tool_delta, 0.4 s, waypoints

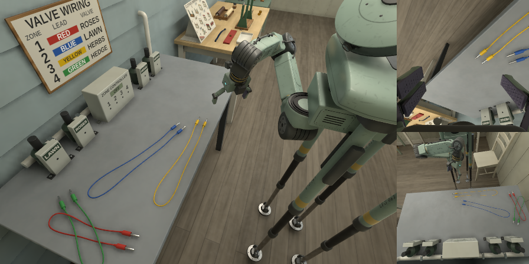R 141 524 696, -7 93 35, -93 6 -35, 120. Base. Camera 726, 2 72 69, 100 -3 0

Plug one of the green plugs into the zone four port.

R500500500500500500501 B566569502
